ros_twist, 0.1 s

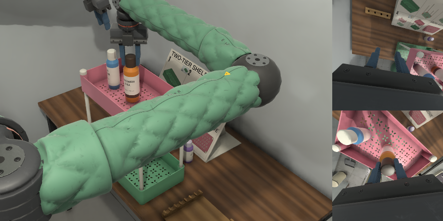R 641 226 1183, 0 0 -100, 75 -67 0, 34. L 732 525 1173, 22 -1 -98, -5 -100 0, 40. Base. Camera -27 -769 1879, 51 62 -60, 78 -63 0

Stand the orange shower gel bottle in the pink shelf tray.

right_twist: {linear: {x: 0.000, y: -0.003, z: -0.028}, angular: {x: 0.00, y: 0.00, z: 0.00}}
right_gripper: {position: 0.024}
left_twist: {linear: {x: 0.000, y: 0.000, z: 0.000}, angular: {x: 0.00, y: 0.00, z: 0.00}}
left_gripper: {position: 0.040}
cmd_vel: {linear: {x: 0.000, y: 0.000}, angular: {z: 0.00}}
